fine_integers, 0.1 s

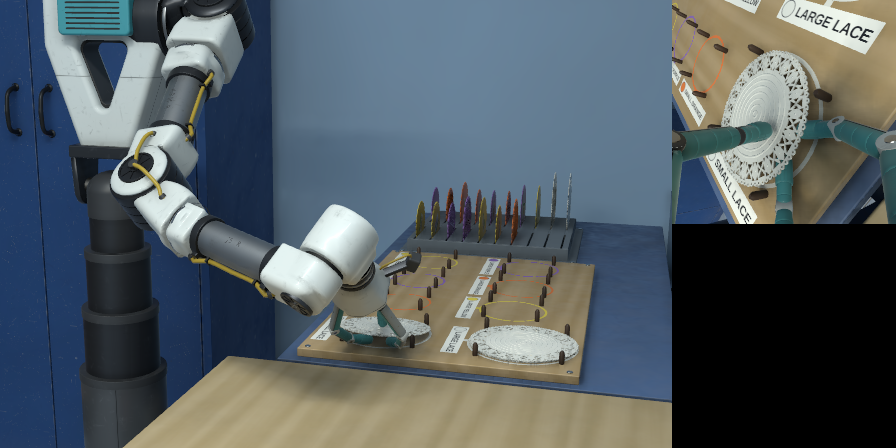R -194 -548 811, 75 0 -67, -67 0 -75, 25, tips 0 -18 199, 16 9 199, -16 10 199. Base. Camera -1578 -878 1300, 94 27 -22, 28 -96 0
-19407,-54842,81132,-17190,17278,-7731,2459,0,-1840,19918,1619,940,19924,-1633,964,19914,0,0,0

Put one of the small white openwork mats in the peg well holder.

-18932,-54927,81151,-17188,17275,-7734,2463,0,-1914,19929,1647,929,19929,-1631,944,20005,-4,4,-1
